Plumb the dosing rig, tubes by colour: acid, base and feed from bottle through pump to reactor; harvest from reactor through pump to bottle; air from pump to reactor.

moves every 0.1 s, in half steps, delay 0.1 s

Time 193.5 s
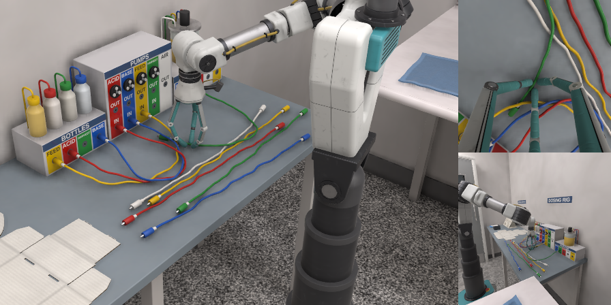C533 R483749640500600500477500403010t500490700i510506700m489507700e569654660

Rt500506500i495497500m504497500
Rt500506500m505497500
Rt500507499i494496499m506496499
Rt500503499i493496499m507496499
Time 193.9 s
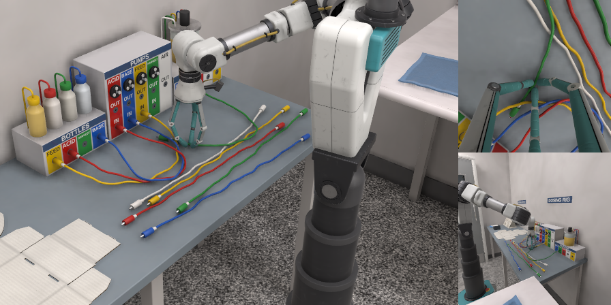C533 R483748640500600500477500403008t500492701i510506701m490506701e569654660

Rm507495499
Rt500507497i494496497m506496497
Rt500512496i489494495m511494495
Rt500516494i484491493m516491493
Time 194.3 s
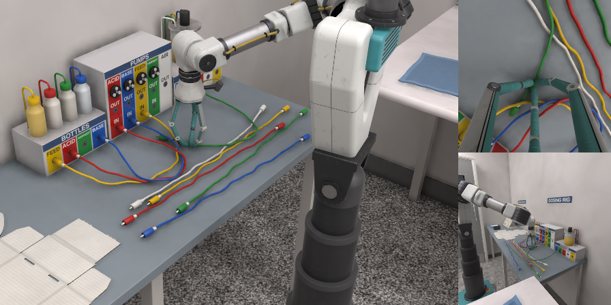C533 R483749640500600500477500403006t500492700i509505700m492506700e570654660

Ri483490493m516490493
Rt500515495
R505506496
R513506496
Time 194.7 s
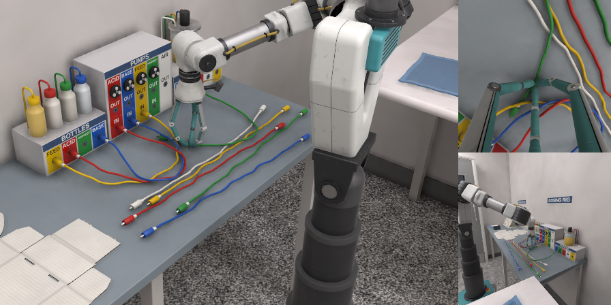C533 R483749640500600500477500403005t500493700i509506700m492506700e570654660

R526506496500498500500
R547506495500496500500
R562506497500494500500
R569504498499490498500
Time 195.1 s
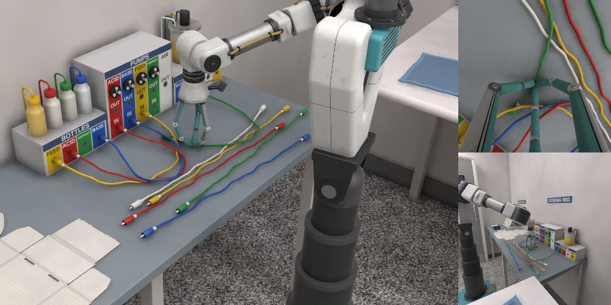C533 R489749640499600500479500402005t500493700i508506700m492506700e574653661

R568504501501486497500
R559504506501474497500
R547504510499464498500
R538504515499456498500
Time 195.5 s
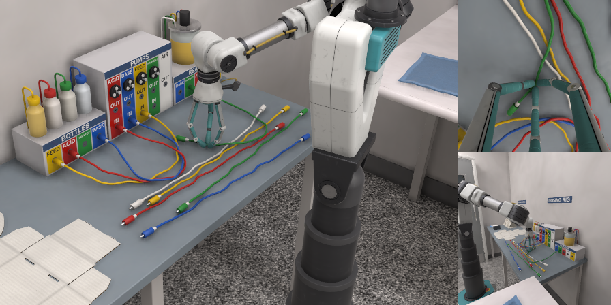C533 R497749641500600500494500400005t500493700i508507700m492506700e582650663

R533504519500454500500
R532504519500452500500
R530504520502452499500e523478507
R526504517500458500500
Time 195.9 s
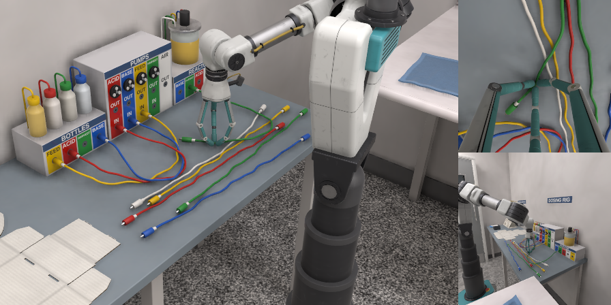C533 R501749644500600500517500401005t500494700i508507700m492506700e586647664

R521504514501468497500i484489493
R516500510499480498500t500507496i490492495m509493495
R509496503t500495498i501499498m498499498
R506494500500496500500t500487500i508503500m491504500
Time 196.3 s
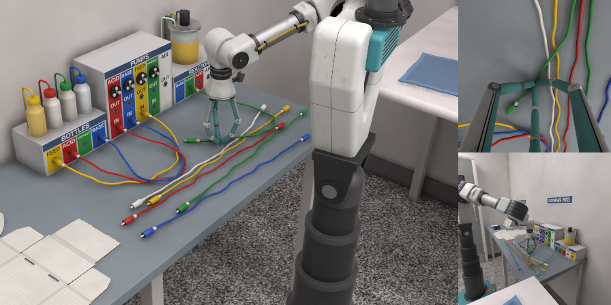C533 R504749646500600500531499405008t500490699i509506699m492505698e588645665

Rt500487500i510505500m489505500
hold
Rt500499500i502501500m498501500
R499496498t500499500i502501500m498502500
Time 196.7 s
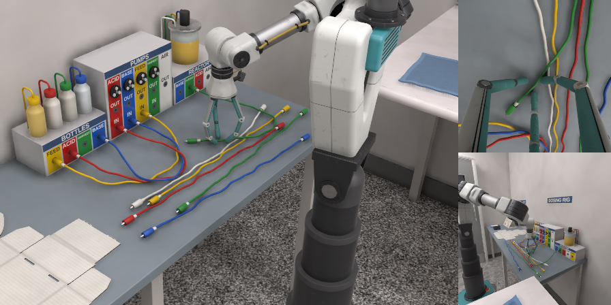C533 R504748646500600500531500405028t500479699i518510699m482510699e588645665

R499494498
Rt500498500
hold
hold
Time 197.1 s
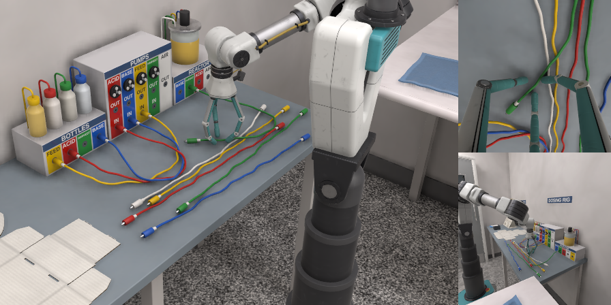C533 R504748646500600500531500405032t500478699i519511699m480512699e588644665

hold
hold
R487498494500504500500
R474500492500508500500
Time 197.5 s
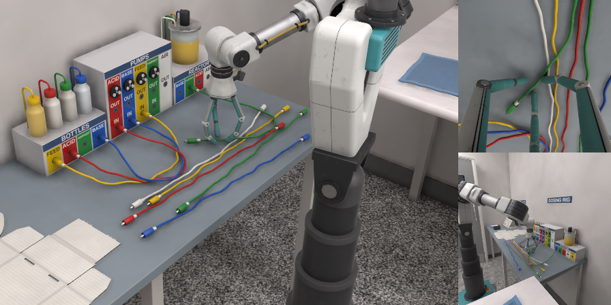C533 R504748646500600500531500405032t500478699i519511699m480512699e588645665

R458500486500514500500
R447502486500516500500
R449502485502516499500
R456502487502514499500
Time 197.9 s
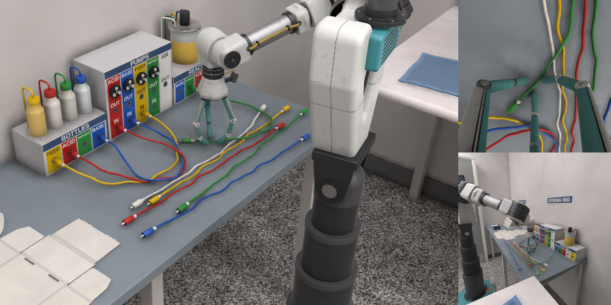C533 R496749644500600500523500403032t500478699i519511699m480512699e581648664

R472500490
hold
R497498497501502502500
hold
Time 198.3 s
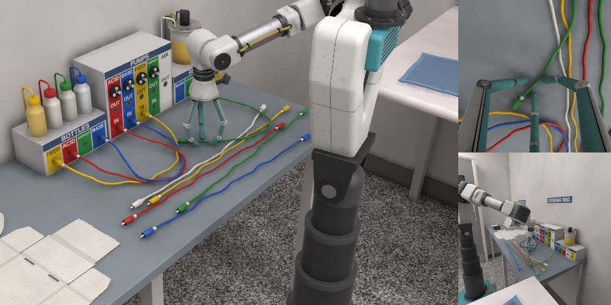C533 R492749643500600500519500402032t500478699i519511699m480512699e577649663

R501498497
R501498497500500500500
Rt500494500i505503500m495503500
R503498495t500491500i508504500m492504500
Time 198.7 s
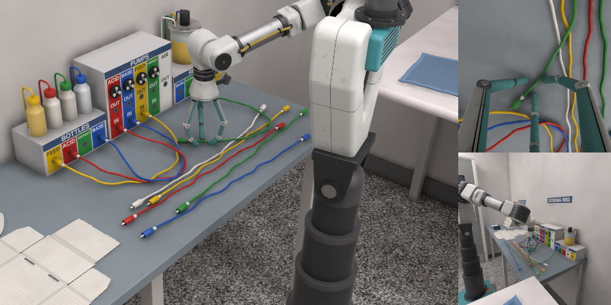C533 R492749643500600500519500402038t500474699i522513699m478513699e578649663

R502498493i509505500
R503498491
R504498488i501501500
R506498487
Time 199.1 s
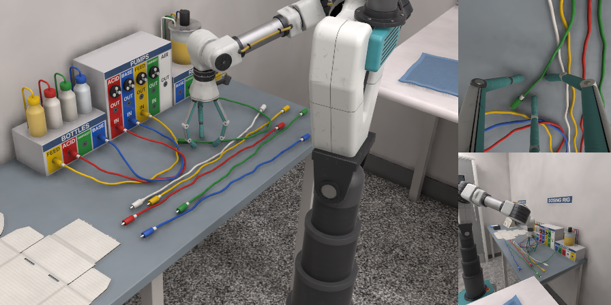C533 R493749642500600500519500402051t500469699i528516699m473515699e578649663

R506498487
R507498489
R503498491
hold
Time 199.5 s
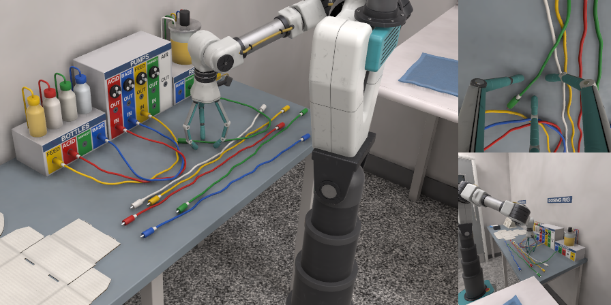C533 R493749641500600500519500402050t500469699i527516699m473515699e578650663

R501498496
Ri499500501m500501501
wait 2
R493498498500504500500t500503500i497499500m503499500
R485498501500506500500t500508500i495497500m505497500
R477498501500510500500t500505500
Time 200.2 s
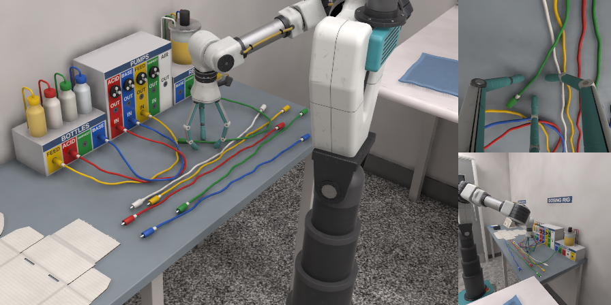C533 R493749641500600500518500402047t500470699i526515700m474515700e577650663

R473498502500512500500t500505500i495497500m505497500
R471498501500514500500t500501500i499499500m501499500
R471498501500514500500t500505499i494497498m506497498
R473498502500512500500t500509498i488493497m511494497
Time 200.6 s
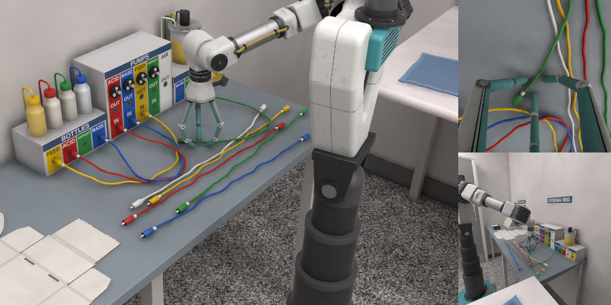C533 R488749641500600500510499401034t500477699i521512699m480512699e574651662

R477500501501510502500t500508498i490495497m509494497
R485500501t500508498i490494497m510494497
R494504500t500499502i502501503m498501503
Rt500499502i502501503m498501503
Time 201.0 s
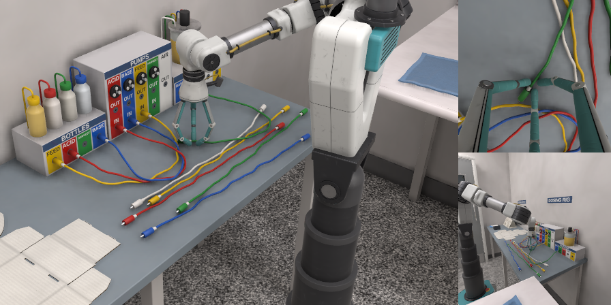C533 R485749642500600500506500400011t500486697i509505697m491505697e571652661

Rt500500502i501501503m499501503
Rt500502501i498499501m502499501
Rt500503501i497499501m503498501
Rt500504500i496498500m504498500
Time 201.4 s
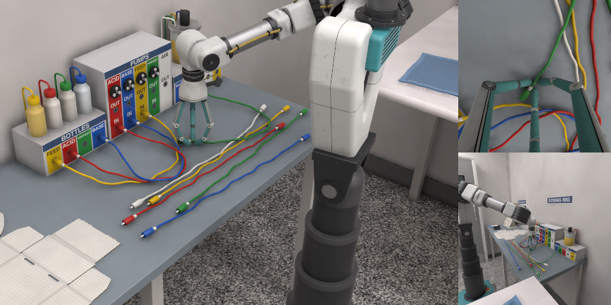C533 R485749642499600500506500400012t500487699i510506699m490506699e571652661

R503504497t500505500i496498500m504497500
R509500495t500506500i496497500m504497500
R515494495t500501500m500499500
R520478496i495497499
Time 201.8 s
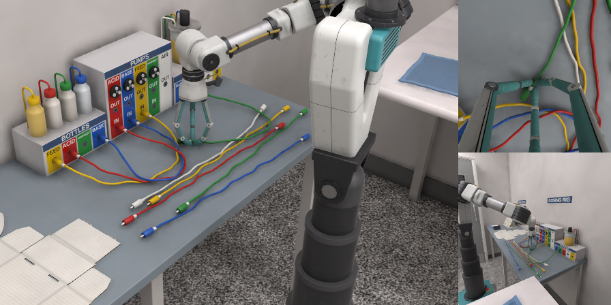C533 R485749642499600500506500400008t500489701i509505700m492506700e572652662

R522464497i494496499
R516454497i494496499
R511458496i494496499
R505470496i493496499
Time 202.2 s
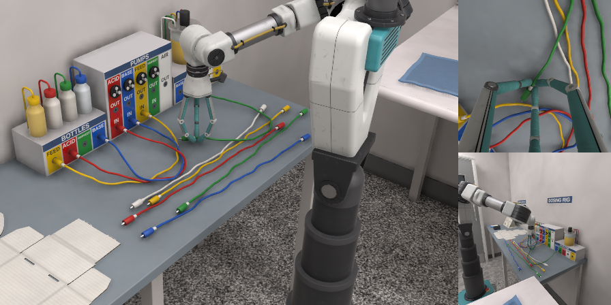C533 R488744642500600500506500400007t500487700i506504701m492505700e575649663

Ri493496499
R501492497t500507498i493495497m506496498
Rt500509497i492495495m508495497
hold
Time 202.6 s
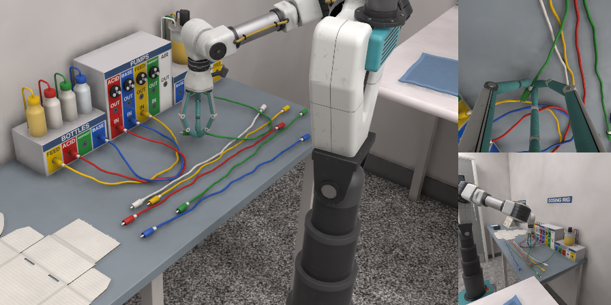C533 R488741642500600500506500400003t500488700i503503701m494505699e576648663

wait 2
Ri492494496
hold
Ri491493496m505494498
Rt500508498
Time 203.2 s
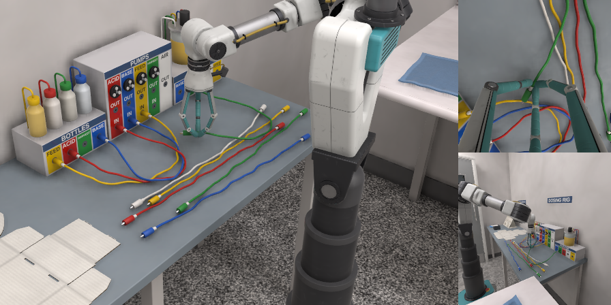C533 R488741642500600500506500400002t500489700i503503700m495505699e576648663

Rm506494497
hold
Ri490493495
Rt500509497m507494497
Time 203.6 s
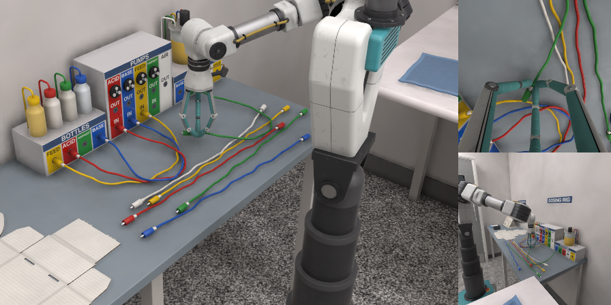C533 R488741642500600500506500400002t500489700i503503700m495505699e576648663

hold
Ri489492495m507493497
R498490501502506499500
R494480508502512499500m508493496
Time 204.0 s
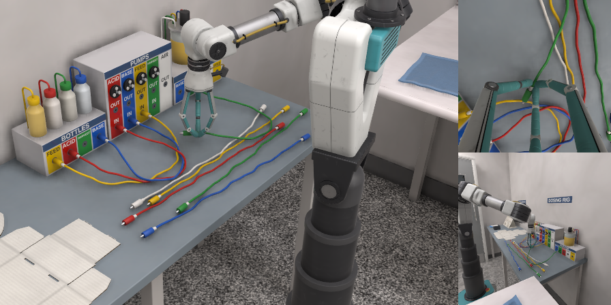C533 R488741642500600500505500400002t500489700i503503700m496505699e576648663

R485464520503522501500t500510497
R480452530503532503500
R474450538504538505500i488492494m508492496e498478507
R470456543502542506500m509492496
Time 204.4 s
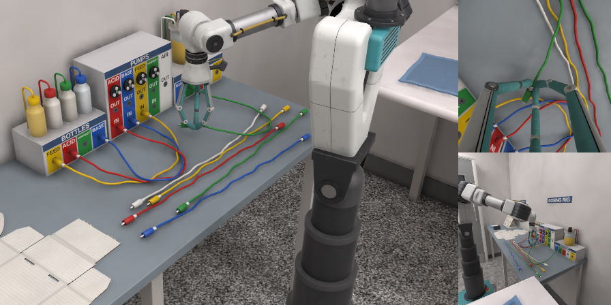C533 R485735646499600501490501401002t500489700i503503700m495505699e575646664

R467470549502544508500
R464484552502546508500t500511496i487491494
R466498551502546508500m510492495
R464508552502544508500
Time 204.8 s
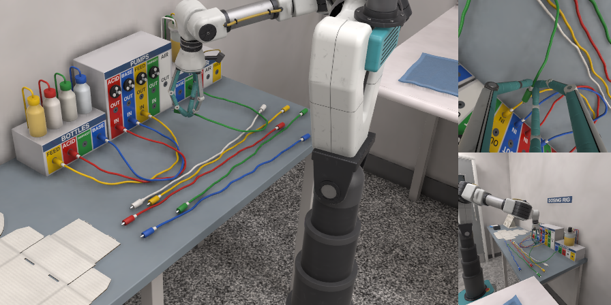C533 R479732656495600503462501408002t500489700i503503700m495505699e573645664

R466522551502544508500i486491493m510491495
R467534549502542508500t500512496m511491495
R468542542502534506500
R466544536501524504500
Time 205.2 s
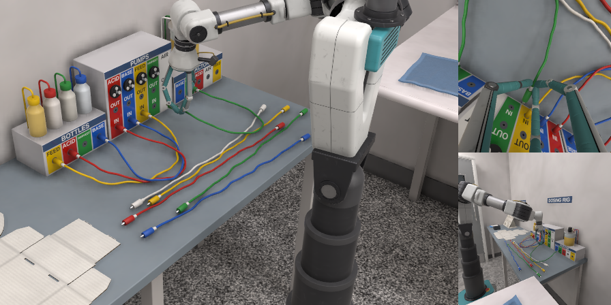C533 R474737664493600505444500417002t500489700i503503700m495505699e570648662

R469536529i485490493
R475526521
R485514511503502501500m512490494
Rt500513495
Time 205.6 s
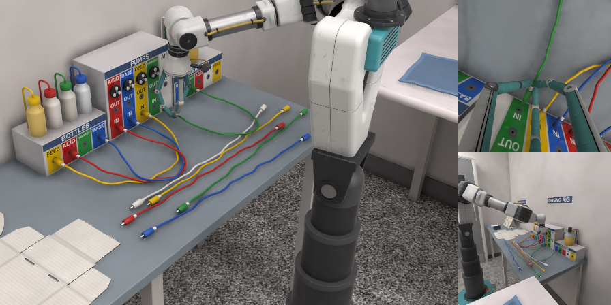C533 R469742668492600506439500421002t500489700i503503700m495505699e565651661

hold
hold
hold
hold
R501496497
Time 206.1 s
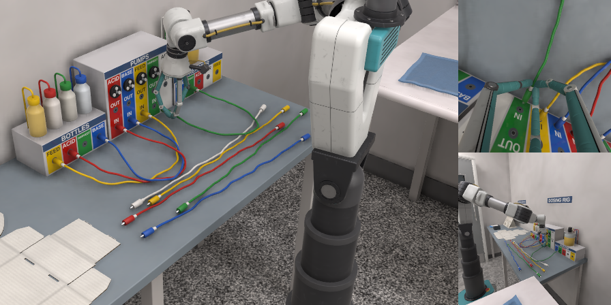C533 R469743669492599507439500421002t500489699i503503700m495505699e565651660

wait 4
R494496500498502501500
R484496503
R479496507
R478498509
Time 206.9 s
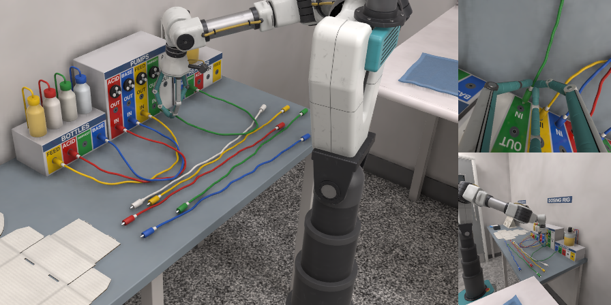C533 R467742669492599506438499421002t500489699i503503700m495505699e563651660

R483498512
R485496511
R487496506503500503500
R492494502506498504500
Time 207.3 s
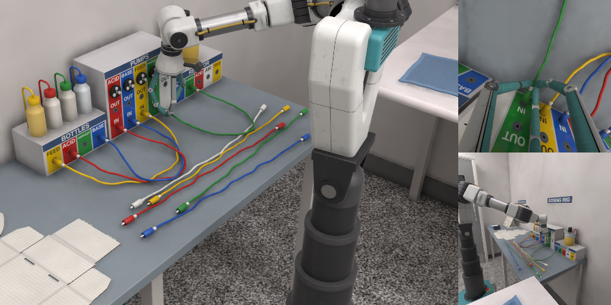C533 R464743671491599506438499421002t500489699i503503700m495505699e560652659

R496492499509496510500
R499490498513492515500
R500490494517488520500
R500488494519486521500
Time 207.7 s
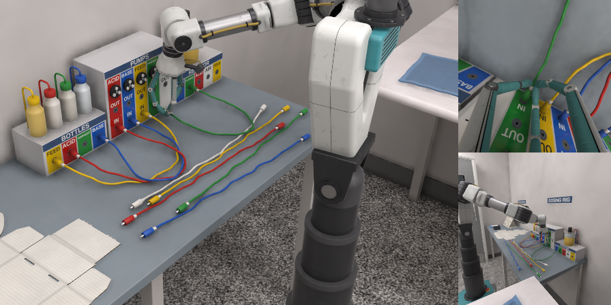C533 R464742671485598511441501419002t500489699i503503700m495505699e564652660

hold
R497492497
R495494497504498505500
hold
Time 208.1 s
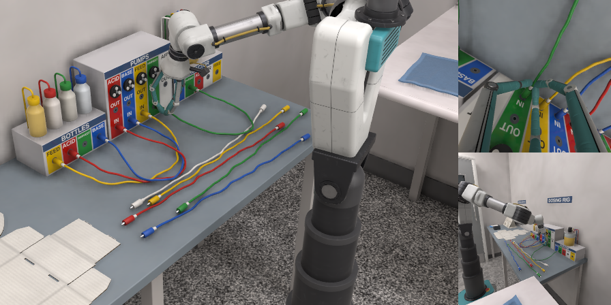C533 R463741671479596516444502417002t500489700i503503700m495505699e569652661

Ri485490493
hold
hold
R495496504t500521491i475485486m522485488
R492498509t500532485i462477476m535478478
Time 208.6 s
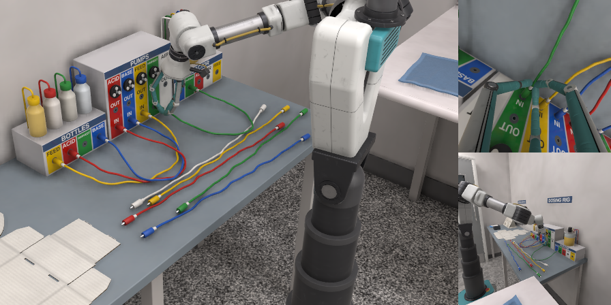C533 R463741671478596517444502417001t500489699i503503700m496505698e569652661

R487496511t500535483i459475472m538476475
R483494512
R480490511
R478490511
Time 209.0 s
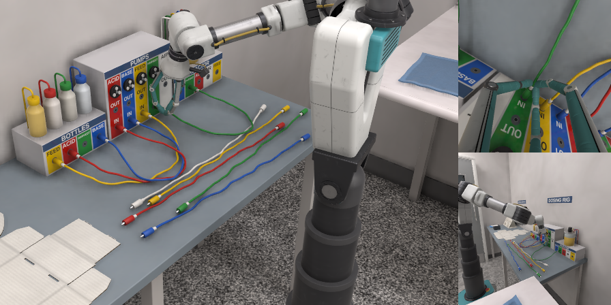C533 R463742672479596516444502417000t500490699i503503699m497505698e568653660

hold
hold
hold
hold
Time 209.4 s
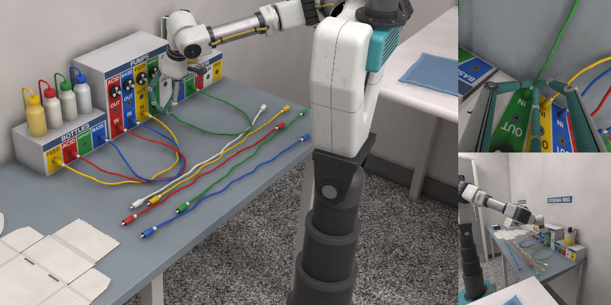C533 R462742672479596516444502417000t500490699i503503699m497505698e567653660

R496492501t500532486i462477476m533477480e503492503
R503496495t500525490i470482483m525482486
R506496494t500520493i475485487m520485490
R508498493t500517494i479487489m516488492
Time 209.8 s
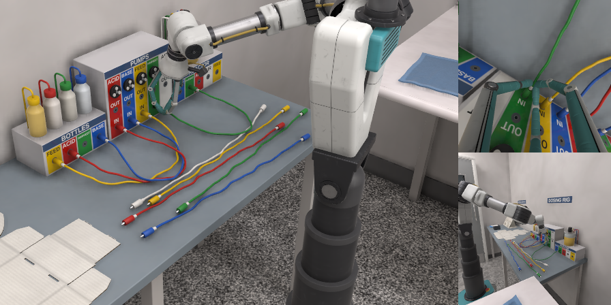C533 R462742672478596517444502417001t500489699i503503700m496505698e568652661

R506498494t500515495i482489491m514489494
Rt500511497i486491494m510492496
Rt500507498i492494496m505495498
Rt500508498i491494496
Rm507494497
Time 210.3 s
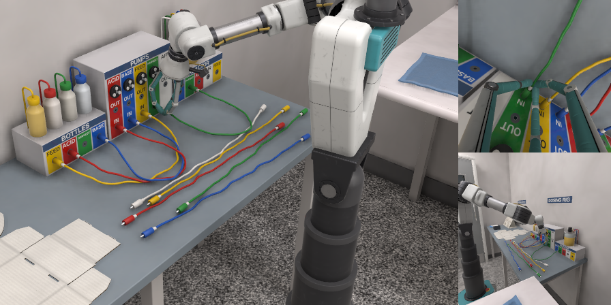C533 R462742672478596517444502417002t500489700i503503700m495505699e569652661

Rt500509497i490493495
Rt500507497i492494496m506495497
R501498496t500501499i501499498m499499499
R501496496t500493499i511505499m491503500
Rt500491500i515507500m488505501
R503490497t500492501i516507501
R507478496500502500500i507504500
